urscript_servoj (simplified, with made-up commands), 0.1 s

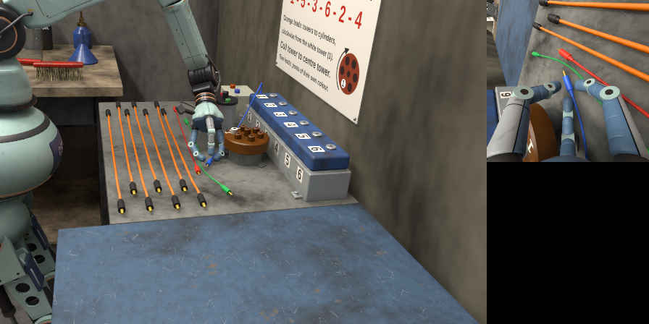R joints -12 56 95 -58 62 -27, 490 -83 20, -7 -77 -63, 7 63 -77, 25, tips 0 -20 146, 19 10 147, -18 11 147. Torso joints 322. Base. Camera 191 -1217 552, 30 86 -42, 95 -29 8
servoj([-0.2084, 0.9771, 1.6576, -1.0083, 1.0852, -0.4653])
rq_move(210)
set_thumb([0.000, -0.020, 0.146])
set_index([0.019, 0.010, 0.147])
set_middle([-0.018, 0.011, 0.147])
set_torso([0.322])
set_base([0.000, 0.000, 0.0000])

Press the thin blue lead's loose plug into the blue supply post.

servoj([-0.1873, 0.9875, 1.6605, -1.0195, 1.0837, -0.4537])
rq_move(196)
set_index([0.023, 0.015, 0.149])
set_middle([-0.021, 0.014, 0.149])
set_base([0.000, 0.000, -0.0002])
